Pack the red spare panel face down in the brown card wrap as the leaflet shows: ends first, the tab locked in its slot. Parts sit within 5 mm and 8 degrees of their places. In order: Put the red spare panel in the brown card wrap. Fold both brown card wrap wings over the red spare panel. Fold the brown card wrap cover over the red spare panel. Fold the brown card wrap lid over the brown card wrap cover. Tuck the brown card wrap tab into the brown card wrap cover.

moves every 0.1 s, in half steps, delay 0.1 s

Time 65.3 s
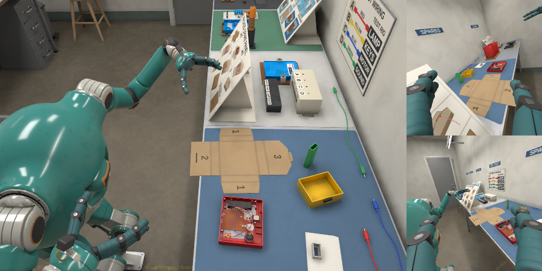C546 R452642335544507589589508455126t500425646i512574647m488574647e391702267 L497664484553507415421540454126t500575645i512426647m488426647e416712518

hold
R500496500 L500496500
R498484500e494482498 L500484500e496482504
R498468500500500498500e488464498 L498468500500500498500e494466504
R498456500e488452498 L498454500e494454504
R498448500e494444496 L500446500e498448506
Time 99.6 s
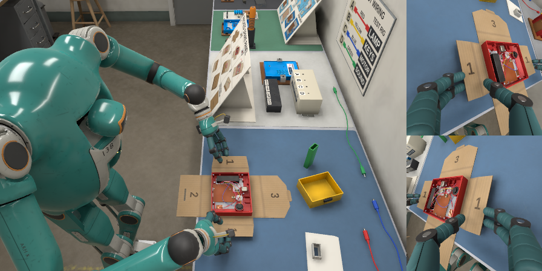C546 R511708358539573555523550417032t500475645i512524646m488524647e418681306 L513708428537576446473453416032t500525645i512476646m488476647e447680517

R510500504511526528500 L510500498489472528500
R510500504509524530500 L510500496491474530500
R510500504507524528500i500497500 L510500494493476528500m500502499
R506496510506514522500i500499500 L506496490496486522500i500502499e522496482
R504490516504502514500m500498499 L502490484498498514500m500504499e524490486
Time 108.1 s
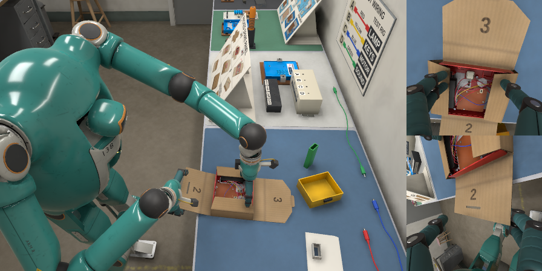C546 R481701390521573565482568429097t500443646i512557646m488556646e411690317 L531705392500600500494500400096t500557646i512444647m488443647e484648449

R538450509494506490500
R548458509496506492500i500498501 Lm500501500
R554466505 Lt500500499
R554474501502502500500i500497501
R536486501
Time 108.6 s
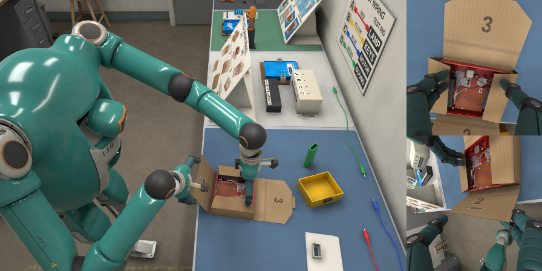C546 R491691392529574561483566427097t500443646i512558646m488556646e423687318 L531705392500600500494500400095t500556646i512444647m488444647e484648449

Ri500497501 Lt500501500
R502500500500500500500i500497501
Ri500497500
Ri500497500
R504500500i500497500
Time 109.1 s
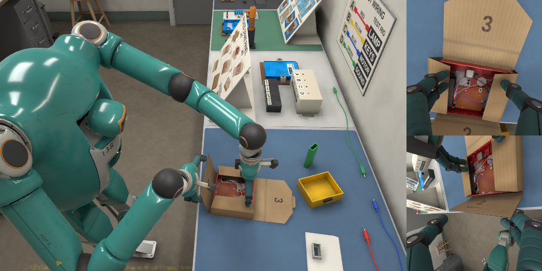C546 R496689392528574562482567428096t500443646i512556647m488556646e427685320 L531705392500600500494500400096t500557645i512444647m488444647e484648449

R524500500504502502500 Lm500501500
R546498501510504504500 Lt500501501
R550502505512506506500
R544506509510506508500
R536512515510506508500i500499500 Lt500501500
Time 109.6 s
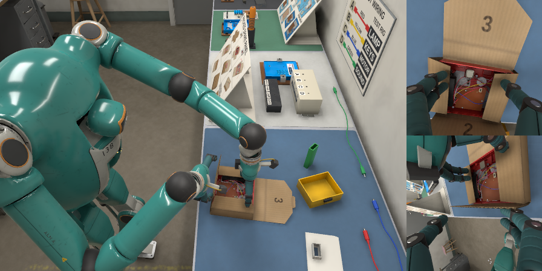C546 R504689393528571565477571433096t500443646i512555647m488556646e431684322 L531705392500600500494500400096t500557646i512444647m488444647e484648449

R532516519512508506500
R526518522510508506500
R520518524508506504500i500501500
R516516524506504502500
R510516520 Lt500499500
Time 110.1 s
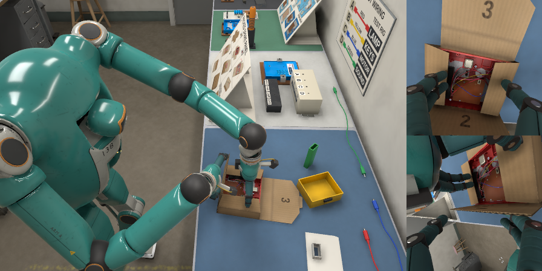C546 R511692397527567569469574441096t500443646i512555647m488556646e434685328 L531705392500600500494500400097t500558646i512444647m488444647e484648449

R506514510502500500500
R504512504
R502508500 Lt500498500
Ri500501500
Ri500502500
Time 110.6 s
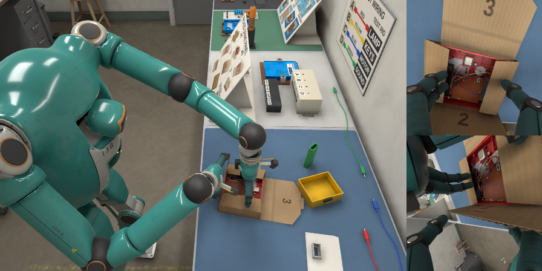C546 R512695400527566570467575442095t500443646i512554646m488556646e434686330 L531705392500600500494500400097t500558645i512444647m488444647e484648449

Ri500503500
Ri500504500 Lt500503500i500496500m500496500
R494502502 L498504498506498500500t500506500i500494500m500493500
R488498502502498498500i500505500 L498504496512496500500t500507500m500492499
R486494500 L500504496510504500500m500494499
R488490498 L504506498506512500500t500505500
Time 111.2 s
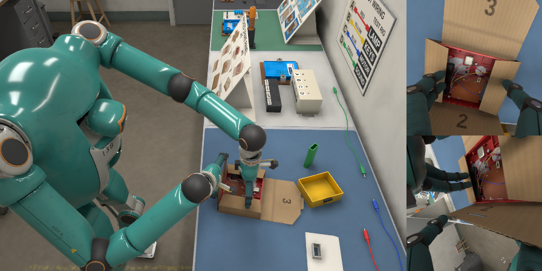C546 R511695400527566570468575442097t500443646i512557646m488556646e433687330 L531705392500600504495504400106t500561646i512439647m488438647e483646447

R490486500500498500500 L508508498504516500500m500499500
R492482502 L510508498502518500500m500502501
R496478502498498498500i500499500 L512506500502518500500t500497500
R498478502 L512506500504518498500t500495500
R500480502 L510504500504518498500t500495501i500501500
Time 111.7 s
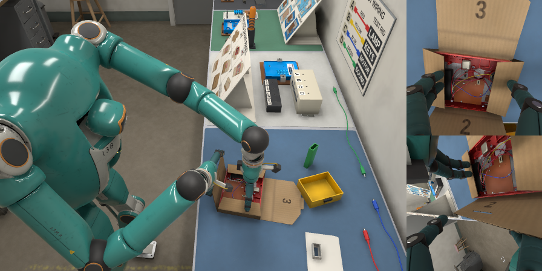C546 R508691401527566570469575442097t500443646i512558646m488556646e433686329 L533705391500600504482504402114t500569645i512438647m488437646e483644444

R500482502i500499501 L508506500502516500500t500492502i500504501m500504501
R504484500i500498501 L504508500500510502500t500490503i500506501m500506501
R506488498 L500510502498504502500
R510490498 L500512504496502500500
R510490500i500498500 L500514504496502502500t500496501i500501500m500501500
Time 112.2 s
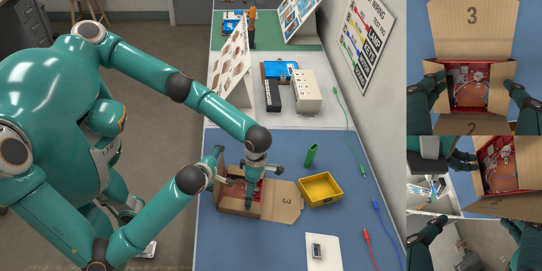C546 R508686401527566570470575441097t500443646i512557647m488556646e435685329 L535705390500600503471503404105t500563646i512441647m488441647e483643443

R508494500 L500514504t500498500i500498500m500499500
L498512502502500500500t500499500m500498500
L498510502t500500499i500497500
Lt500501500m500498499
Li500498499m500498499
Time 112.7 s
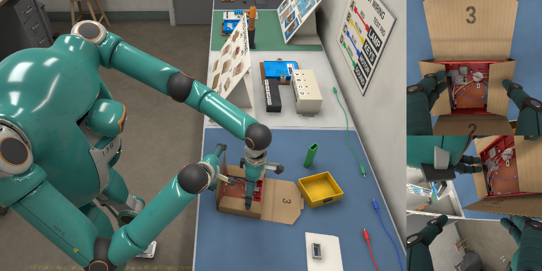C546 R510685401527566570469575441096t500443646i512556647m488556646e437684329 L535706391500600498471498404103t500561646i512441647m488441648e484645446

Ri500499499
hold
Lt500499500m500499500
hold
hold
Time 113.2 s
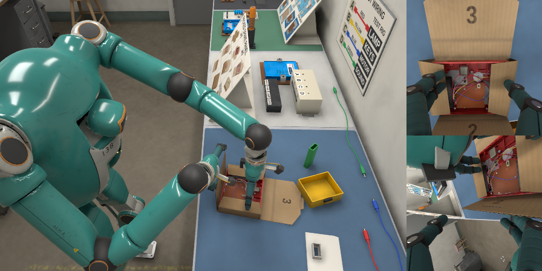C546 R510685401527566570469575441096t500443646i512556646m488556646e437684329 L535706391500600498471498404107t500563645i512439647m488439647e484645446

R508500498498494498500 Li500499500
R516502496498486496500 Lt500499501
R520506494500482494500i500500501
R520510494500486496500
R514508496500492498500
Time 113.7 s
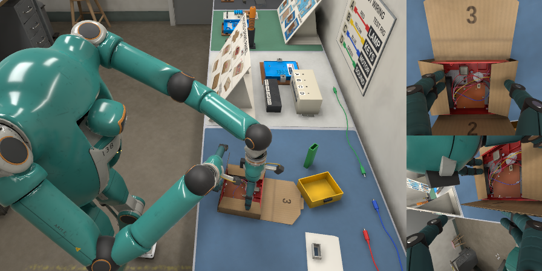C546 R512686400523566572476575439096t500443646i512555646m488556646e439682329 L535706391500600498471498404108t500564645i512438647m488439647e484645446

R506504498500496498500
hold
Ri500501500
R504502500
R510510498500506498500
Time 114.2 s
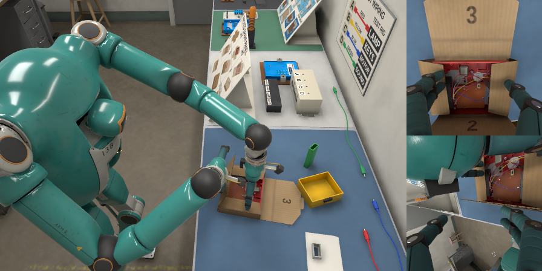C546 R513686400521566573479576438096t500443646i512555647m488556646e440681329 L535706391500600498471498404109t500564645i512438647m488439647e484645446

R518518498502510494500i500502500
R518526498504514494500
R516528498504518494500
R512528500504518494500i500504499
R508526502504516496500
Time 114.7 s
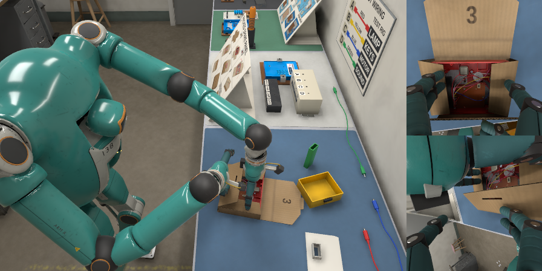C546 R517690399530563571476577441095t500443646i512553647m488556646e437684330 L535706391500600498471498404109t500564645i512438647m488439647e484645446

R502524502504510498500i500505499
R498522502i500506500
R494516502 L494508502504500500500
R488512504500496502500i500506500 L488508504504498500500
R480510504500492502500i500507499m500504500 L480508506504494500500
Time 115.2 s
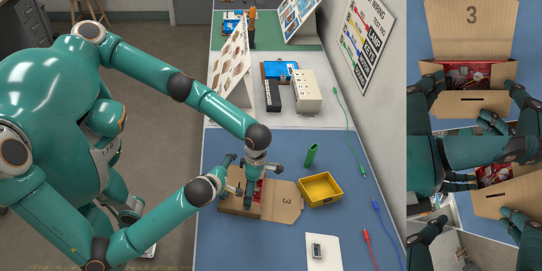C546 R518694399537561570474579445094t500443646i512554647m488553647e433687331 L535706391500600498471499404109t500564645i512438647m488438647e484645446

R472508503502490502500i500508499m500505500 L474508510504490500500e503518528
R468508501502488502500i500509499m500506500 L470508509504488500500
R466508499502486502500 L468508511504486500500
R464508499500484502500i500510498m500506499 L468508511502486502500
R464508499500484502500i500511498m500507499 L468508511502484502500
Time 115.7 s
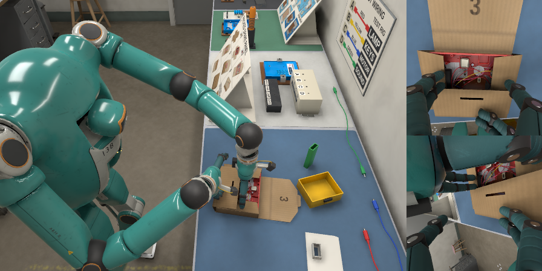C546 R512695399530561573480579443094t500443646i512553647m488553647e431688329 L529706393501600499480499402109t500564645i512438647m488438647e484650454

R466508499500484502500 L470508509502484500500
R470508499500486502500m500507499 L470508509504486500500
R480508500502490502500i500511499m500507499 L480508506504490502500
R490510500m500507499 L490508504
hold
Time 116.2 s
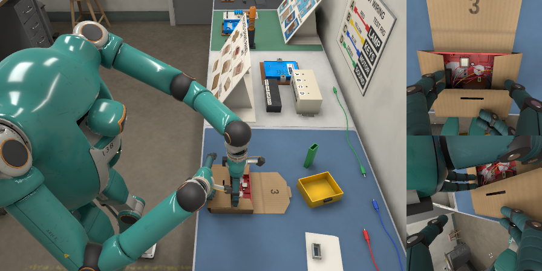C546 R504694399521561576488579440095t500443646i512555646m488555647e429688327 L522706395500600499493499400109t500564645i512438647m488439647e483655459

R496510500500500504500i500510498
Ri500511498m500507499
L496508500t500495500i500504500m500503500
L498506496t500488501i500510501m500509501
L500500492t500479501i500516501m500516501
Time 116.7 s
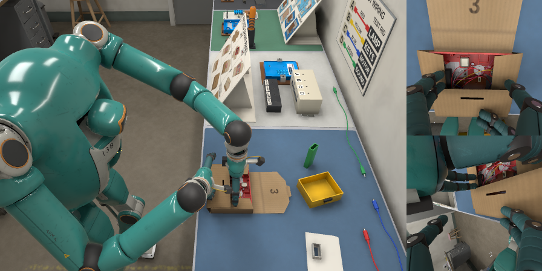C546 R504694399521561577488579440096t500443646i512555647m488556647e429688327 L522706395500600499493499400109t500564645i512438647m488439647e483655459

L510482492502500500500t500472501i500520501m500521501
L524462494i500516500
Rm500507499 L552460501494496498500t500511499i500491499m500492499
Ri500512498 L568478507488490496500
L546494509490492496500t500517499
